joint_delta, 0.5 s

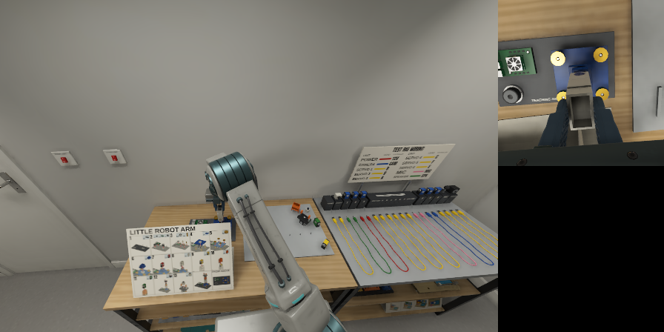R joints -30 47 -12 85 12 50 19, 607 217 187, -1 0 -100, -9 -100 0, 26. Torso joints 589. Base. Camera 11 140 858, 81 -10 -57, -12 -99 0

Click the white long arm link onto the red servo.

R503520505501503478497474 B500500500
